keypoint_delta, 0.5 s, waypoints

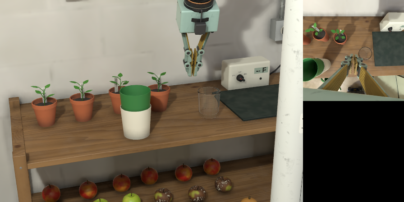R 123 528 1599, -5 95 31, 99 1 12, 4. Camera 721, -1 37 93, 100 2 0

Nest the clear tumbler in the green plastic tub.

R558548534514499506505498501
